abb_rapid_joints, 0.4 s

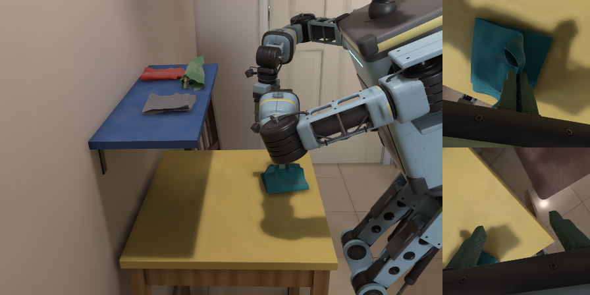R joints 110 61 -96 128 -101 82 -82, 399 -259 141, 6 0 -100, -50 -87 -3, 92. L joints 92 4 -93 100 69 -97 107, 353 -35 56, -1 14 -99, 16 -98 -14, 3. Torso joints 429. Base. Camera 435 1187 715, 8 -90 -44, -100 -6 -5
T_ROB_R: MoveAbsJ [110.2,61.3,-96.3,128.3,-100.9,82.3,-82.2], vmax, fine, tool0;
T_ROB_R: g_MoveTo 91.8;
T_ROB_L: MoveAbsJ [92.1,3.8,-93.1,100.4,68.9,-97.3,106.7], vmax, fine, tool0;
T_ROB_L: g_MoveTo 3.4;
Set_torso [429.3];
Set_base [0.0,0.0,0.0];

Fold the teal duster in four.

T_ROB_L: MoveAbsJ [90.9,1.8,-94.3,96.8,67.8,-96.6,105.7], vmax, fine, tool0;
T_ROB_L: g_MoveTo 3.6;
Set_base [0.1,0.0,0.0];
